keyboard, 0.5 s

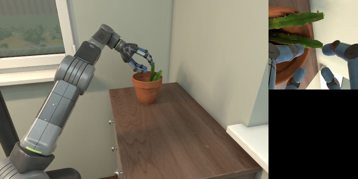R 58 299 874, 80 60 -6, 39 -60 -70, 46, tips 0 -32 146, 31 0 146, 0 31 147, -31 0 147. Camera 500, -1 44 90, 100 2 0

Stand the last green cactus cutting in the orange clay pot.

> a52 r76 w4 z20 thumb 0 -7 0 index 7 0 0 middle 0 8 0 ring -8 0 0
